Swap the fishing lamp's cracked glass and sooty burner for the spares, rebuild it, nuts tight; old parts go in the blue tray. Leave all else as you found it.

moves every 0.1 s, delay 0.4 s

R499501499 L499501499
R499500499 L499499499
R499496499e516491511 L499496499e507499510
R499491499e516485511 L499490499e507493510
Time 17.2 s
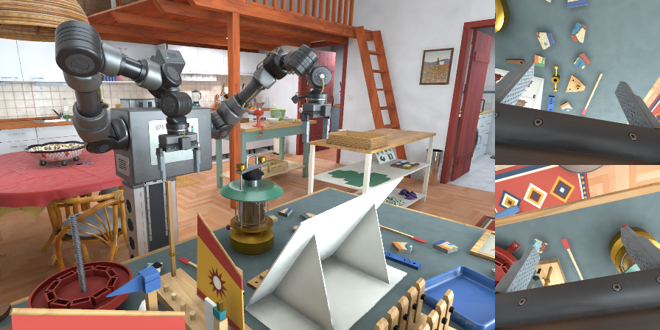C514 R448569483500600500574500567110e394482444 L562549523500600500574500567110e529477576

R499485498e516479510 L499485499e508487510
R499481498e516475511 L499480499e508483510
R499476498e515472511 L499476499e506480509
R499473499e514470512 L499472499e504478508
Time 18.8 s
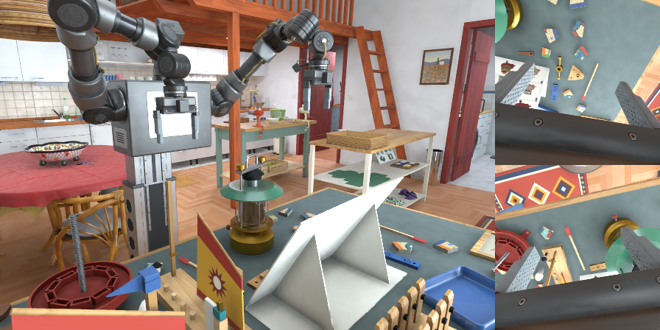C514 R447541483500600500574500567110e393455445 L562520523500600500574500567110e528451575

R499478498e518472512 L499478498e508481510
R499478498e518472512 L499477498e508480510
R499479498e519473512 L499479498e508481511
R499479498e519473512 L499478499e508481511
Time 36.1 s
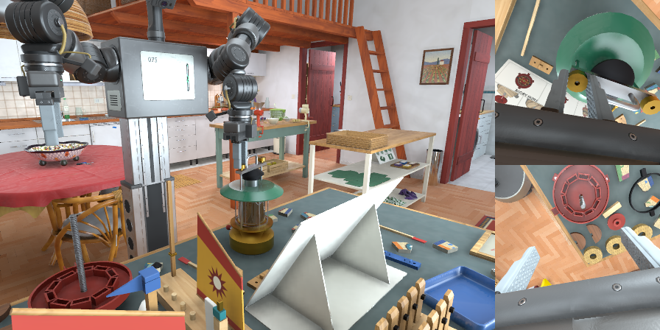C514 R402528404500600500543500410110e348446428 L495558464500600500544501590025e502457516

hold
hold
L505503497500476500500e511502505
L505503497500452500500e517512505
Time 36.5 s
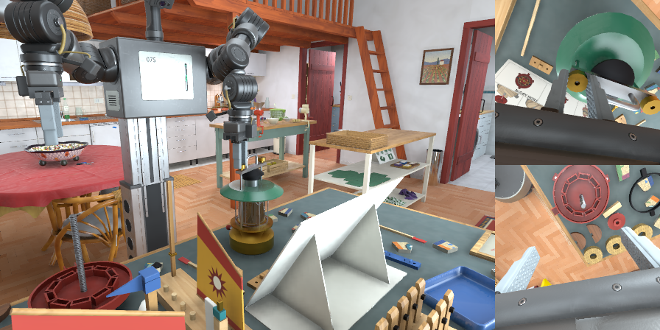C514 R402528405500600500543500410110e349446427 L495558464499600500544500590025e503457517

L505503497500437500500e518515505
L505503497501436500500e515512505
L504503498501434500500e512511504
L503503499501434499500
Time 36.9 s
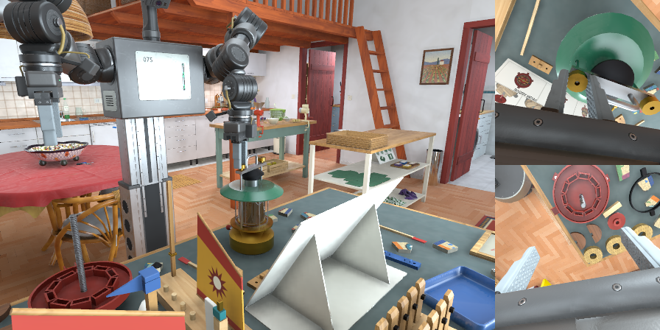C514 R402528404500600500543500410110e351445427 L495558464500600500537500593025e505458517

L503503500501434500500
L503503500501434500500
L502503500501434500500e508504504
L502503500501435500500e504497503
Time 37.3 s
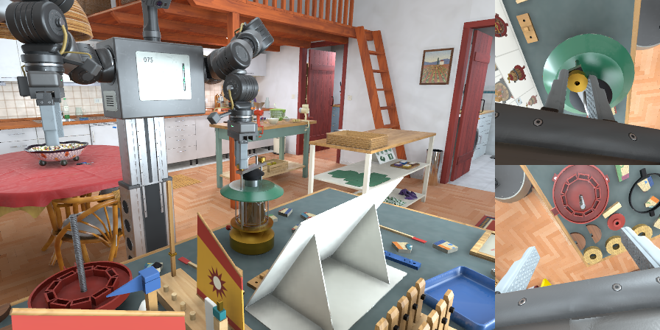C514 R403528404500600500543500410110e351445427 L495558463499600499457500590025e509465518

L502503500501435500500e503493503
L501503501501435501500e504495503
L501503501501435501500e505494504
L501503500501435501500
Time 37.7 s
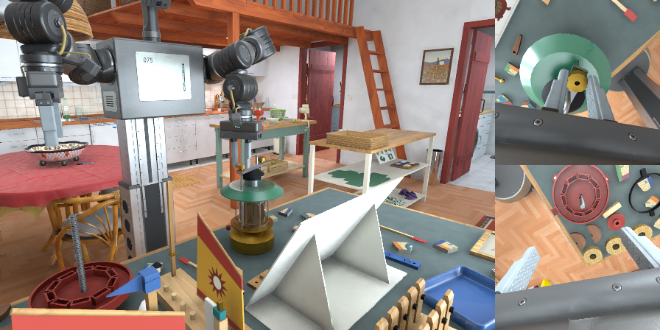C514 R403528404500600500543500410110e351445427 L495558463500600499403500526025e512470518

L501503500501435501500e505499503
L500503500501434501500e504496503
L500503500501434501500e505494504
L500503500501435501500e505494504
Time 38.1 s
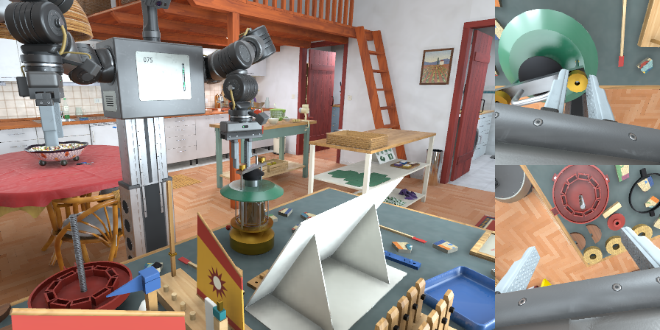C514 R403528404500600500543500410110e351445427 L496558463500600499417500444025e511470518

L500503499501435500500e505495504
L500503499501435500500e505495504
L500503499501435500500e505496504
L500503498501434500500e505496504
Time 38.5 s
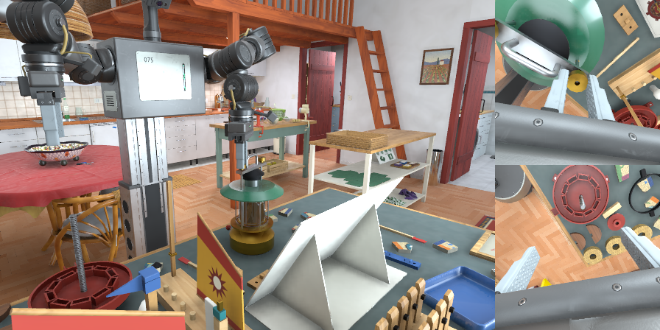C514 R403528404500600500543500410110e351445427 L496558463500600500487500401025e511470518

L500503498501435500500e505496504
L501503498500435500500e505494504
L501503498500436500500e505494504
L501503497501439501500
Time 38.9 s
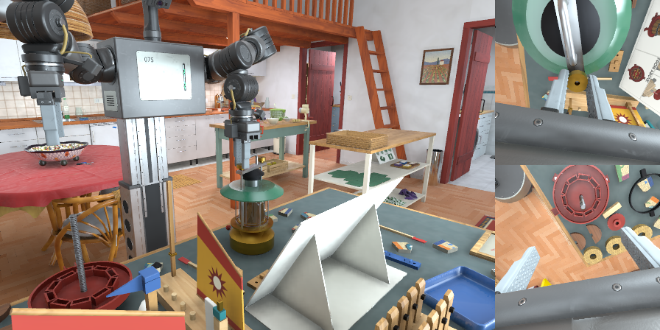C514 R403528404500600500543500410110e351445427 L496558463500600500567500426025e511470518

L501503497500459501500
L502503497500481500500
hold
hold
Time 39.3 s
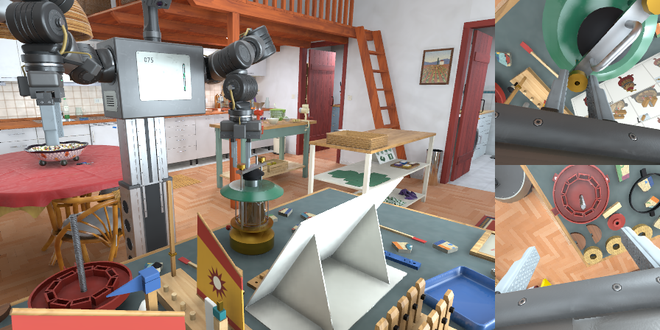C514 R403528404500600500543500410110e351445427 L496558464500600500600500501025e511470518

hold
L502503498500500500510
hold
hold
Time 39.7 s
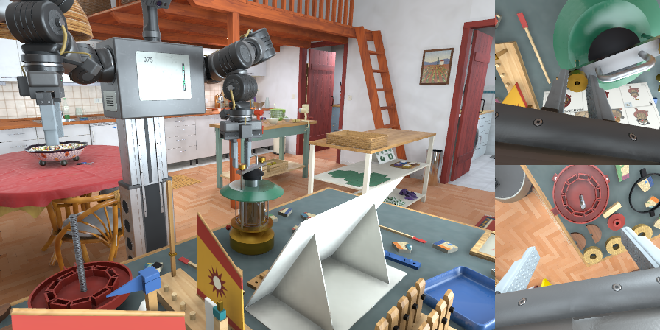C514 R403528404500600500543500410110e351445427 L495558464500600500593500537025e512472518

L501502497
L500497497500514500500
L499489497501537500500
L498482497501557500500e498468506
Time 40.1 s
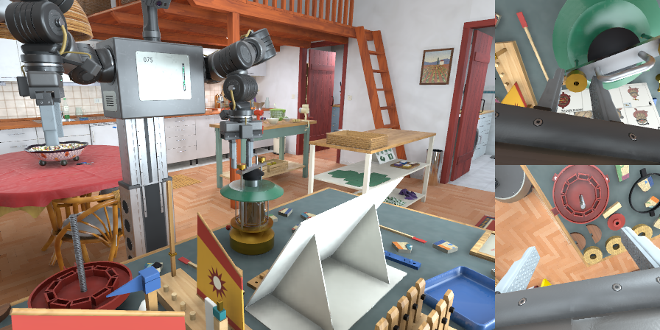C514 R403528404500600500543500410110e351445427 L496558464500600500593500538035e512472518

L498479497500565500500e497462507
L497483497500567500495
L495491497500565499500
L495498496500564499500
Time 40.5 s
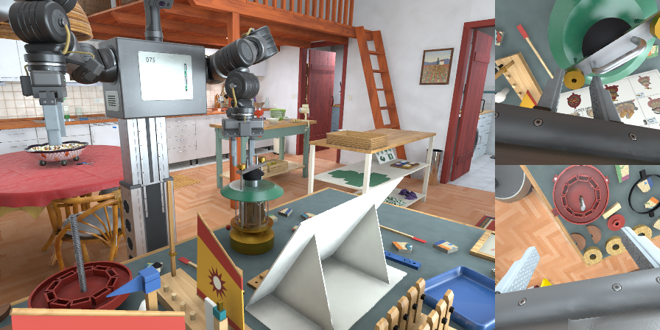C514 R404528405500600500543500410110e351445427 L496555464500600500600500509035e511470518

L495500496500563499500
L496500495500563500500
L496501496500563500500e512492509
L499501497500563500500e515496509
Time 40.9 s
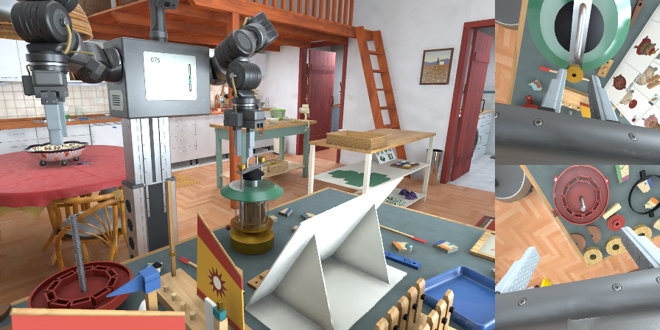C514 R404528405500600500543500410110e348446428 L497550464500600500571500430030e507459518

L501502498500563500500e519499510
L504502498500563500500e517496510
L505503498500563500500e516497509
L505503498500563500500e515497509
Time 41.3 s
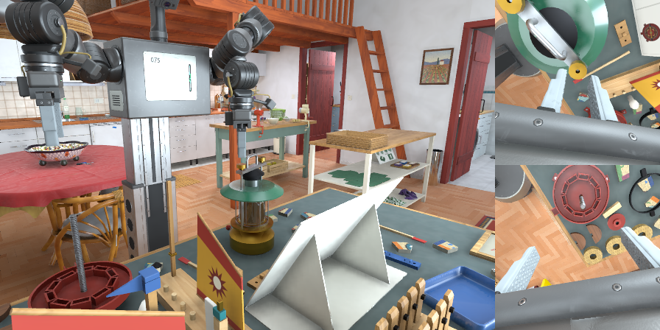C514 R402528404500600500543500410110e346447428 L495549463500600500495500400030e503454518

L504503498500563500500e513496508
L504503498500563500500e510495507
L504502498500563500500e509494507
L504502498500563500500e508494506
